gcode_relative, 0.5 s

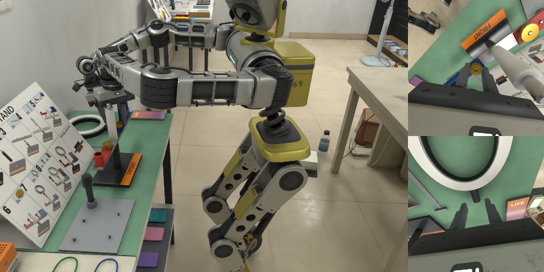R 548 -176 859, -25 5 -97, -19 -98 0, 40. L 479 40 951, 0 0 -100, 88 48 0, 28. Base. Camera 324 1006 1472, -11 -85 -52, -99 12 1

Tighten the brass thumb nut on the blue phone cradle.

T2 G91 G1 X-0.3 Y-0.1 Z-0.2 A-0.1 B0.0 C-58.3 S22.5
